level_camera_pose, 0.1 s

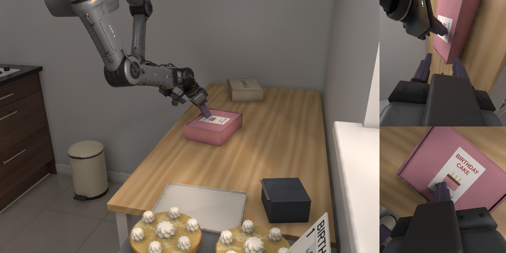R 65 569 1454, 47 86 17, 35 0 -94, 0. L -32 516 1551, 79 43 -44, -37 90 21, 50. Base. Camera 648, -1 39 92, 100 2 0
R516642614547586517535500406000 L492629638579543456463590521050 B500500500

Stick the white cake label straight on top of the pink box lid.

R516640613547586518535500406000
